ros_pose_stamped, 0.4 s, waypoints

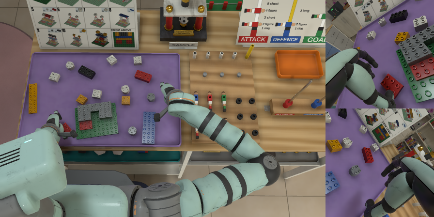R 434 -248 923, 0 1 -100, 95 30 0, 37, tips 13 6 95, 12 73 96, 5 37 62. L 348 130 854, 4 -14 -99, -90 -43 2, 36, tips 13 -6 94, 13 -73 95, 5 -36 62. Base. Camera 19 -237 1949, 35 0 -94, 1 -100 0
right_pose: {position: {x: 0.4336, y: -0.2485, z: 0.9228}, orientation: {x: -0.590, y: -0.807, z: -0.003, w: 0.001}}
right_gripper: {position: 0.0368}
right_thumb: {thumb_x: 0.0127, thumb_y: 0.0056, thumb_z: 0.0949}
right_index: {index_x: 0.0125, index_y: 0.0729, index_z: 0.0955}
right_middle: {middle_x: 0.0053, middle_y: 0.0370, middle_z: 0.0624}
left_pose: {position: {x: 0.3481, y: 0.1304, z: 0.8536}, orientation: {x: 0.845, y: -0.530, z: 0.056, w: 0.047}}
left_gripper: {position: 0.0363}
left_thumb: {thumb_x: 0.0129, thumb_y: -0.0059, thumb_z: 0.0943}
left_index: {index_x: 0.0129, index_y: -0.0733, index_z: 0.0954}
left_middle: {middle_x: 0.0051, middle_y: -0.0364, middle_z: 0.0624}
base: {forward: 0.0000, left: 0.0000, turn_left: 0.000}

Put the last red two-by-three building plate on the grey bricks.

right_pose: {position: {x: 0.4334, y: -0.2489, z: 0.9227}, orientation: {x: -0.589, y: -0.808, z: -0.003, w: 0.001}}
right_gripper: {position: 0.0365}
right_thumb: {thumb_x: 0.0127, thumb_y: 0.0055, thumb_z: 0.0949}
right_index: {index_x: 0.0125, index_y: 0.0731, index_z: 0.0952}
right_middle: {middle_x: 0.0053, middle_y: 0.0368, middle_z: 0.0628}
left_pose: {position: {x: 0.3464, y: 0.1347, z: 0.8479}, orientation: {x: 0.912, y: -0.402, z: 0.076, w: 0.032}}
left_gripper: {position: 0.0365}
left_thumb: {thumb_x: 0.0129, thumb_y: -0.0058, thumb_z: 0.0943}
left_middle: {middle_x: 0.0051, middle_y: -0.0364, middle_z: 0.0625}
base: {forward: 0.0001, left: -0.0001, turn_left: 0.000}
